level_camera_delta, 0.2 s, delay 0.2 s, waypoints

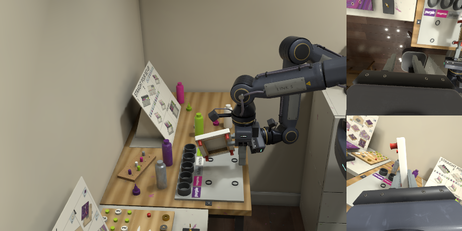R 167 789 1241, -99 1 -13, -11 -52 84, 17. L 172 690 992, 0 100 1, 12 -1 99, 45. Base. Camera 951, -3 48 88, 100 6 0

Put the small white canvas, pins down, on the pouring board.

R505510500577500510483 L499501499500499500500 B500500501
